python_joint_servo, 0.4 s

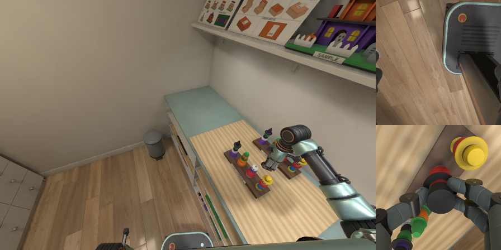R joints 4 48 105 50 -104 -135, 424 -436 1008, 0 1 -100, -83 56 0, 18, tips 0 -17 144, 12 18 146, -12 18 146. L joints -52 4 121 2 -70 92, 124 249 806, 0 0 -100, -1 -100 0, 126, tips 0 75 145, 12 -74 147, -12 -74 147. Torso joints 850. Base. Camera 132 -6 1614, 70 -4 -71, -5 -100 0
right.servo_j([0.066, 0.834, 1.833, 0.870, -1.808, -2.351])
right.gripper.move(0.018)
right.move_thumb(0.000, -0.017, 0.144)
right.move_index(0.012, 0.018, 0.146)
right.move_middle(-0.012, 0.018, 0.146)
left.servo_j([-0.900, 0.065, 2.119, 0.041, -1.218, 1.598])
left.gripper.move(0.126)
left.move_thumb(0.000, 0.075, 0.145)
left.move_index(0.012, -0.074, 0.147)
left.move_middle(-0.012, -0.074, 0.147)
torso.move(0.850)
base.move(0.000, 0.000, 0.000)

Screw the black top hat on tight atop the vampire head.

right.servo_j([0.136, 0.647, 1.780, 0.683, -1.873, -2.666])
right.gripper.move(0.003)
right.move_thumb(0.000, 0.003, 0.135)
right.move_index(0.012, 0.001, 0.140)
right.move_middle(-0.012, 0.000, 0.139)
left.servo_j([-0.900, 0.064, 2.119, 0.041, -1.217, 1.598])
